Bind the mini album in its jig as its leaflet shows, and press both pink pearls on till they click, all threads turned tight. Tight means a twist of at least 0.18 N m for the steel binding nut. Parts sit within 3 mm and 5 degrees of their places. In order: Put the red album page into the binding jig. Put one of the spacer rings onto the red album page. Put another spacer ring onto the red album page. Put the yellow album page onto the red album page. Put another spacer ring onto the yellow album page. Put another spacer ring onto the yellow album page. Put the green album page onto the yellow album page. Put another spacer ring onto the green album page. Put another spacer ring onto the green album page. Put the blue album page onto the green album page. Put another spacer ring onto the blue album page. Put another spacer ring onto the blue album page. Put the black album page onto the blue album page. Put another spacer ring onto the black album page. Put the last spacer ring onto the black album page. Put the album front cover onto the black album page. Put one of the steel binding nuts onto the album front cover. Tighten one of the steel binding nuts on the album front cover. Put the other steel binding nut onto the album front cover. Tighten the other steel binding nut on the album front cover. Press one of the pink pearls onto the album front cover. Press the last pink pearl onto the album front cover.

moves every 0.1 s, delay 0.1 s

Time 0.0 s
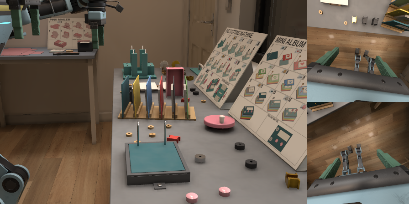C515 R412518484500600500497500400110e405477409 L447535571499600500497500400110e416491640

hold
R500497500e506507502 L500497500e502505500
R499490500e515517505 L500490500e504509498
R499482500e519518509 L500481500e505507496
R500476500500500499500e517512512 L500475500500500499500e504502495
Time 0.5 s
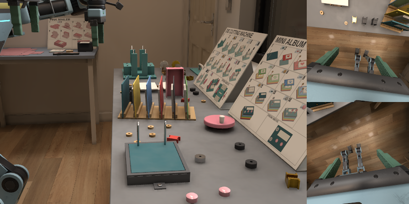C515 R412514484500600500497500400110e408480410 L447532571500600500496500400110e417493640

R500474500e514506513 L500473500e503498494
R500476500e511502513 L499476500e502495494
R500478500e507497511 L500478500e501492494
R500481500e502491506 L500481500e501495494
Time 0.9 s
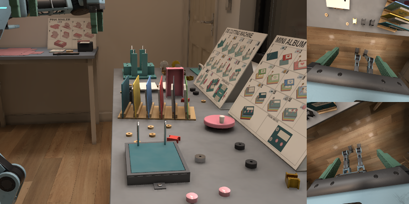C515 R412503484501600500497500400110e414483415 L447520571501600500496500400110e418492637

R500487500500500501500e498488502 L500487500500500501500e500499494
R501495500e496492499 L500497500e500504494
R501500500 L500502500500500501500e500505496
hold
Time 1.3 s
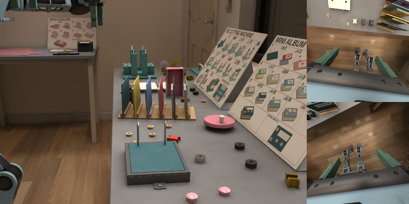C515 R412499484500600500497500400110e414479416 L447516571500600500497500400110e418491635

hold
hold
hold
R500500500 L501499500
L502500499500500499500
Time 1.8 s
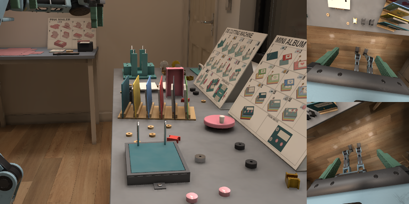C515 R412499484500600500497500400110e413480416 L447516571499600500497500400110e418492635

L504500498499500497500
L506500497498500496500e499497502
L509500496498500495500e498495504
L511500495497500494500e498494503
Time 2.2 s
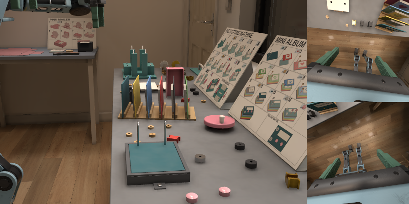C515 R412499484500600500497500400110e413480416 L449516570503600499496499400110e418492635

L513499494497500492500e498494503
L515499494497501490500e497494504
L518498493496502489500e496493506
L520496493495502488500e497492504
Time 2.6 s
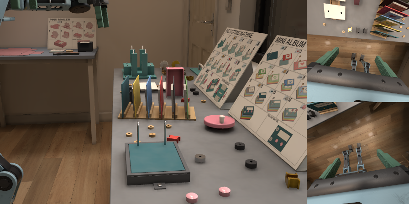C515 R412499484500600500497500400110e413480416 L455516568514599494496495400110e417490636

L522496493495502487500e496493506
L524493492495503485500e495491506
L525491492496505483500e494489507
L525488492496506482500e494490507
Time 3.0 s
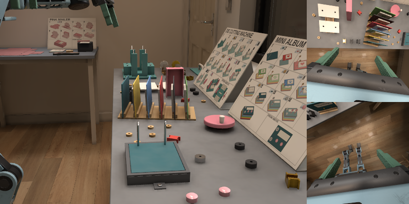C515 R412499484500600500497500400110e413480416 L464514564533594486490489401110e416486638

L525487492496507482500e494491507
L525484492496508480500e492491509
L523481492496509479500e491489509
L521478492497510478500e490489510
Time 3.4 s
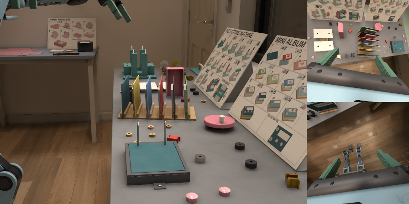C515 R412499484500600500497500400110e413480416 L475509560555580476476487404110e413482641

L518476491498512478500e491490508
L515475490499514478500e490490509
L510474489500515477500e489489509
L505473489500516476500e488490510
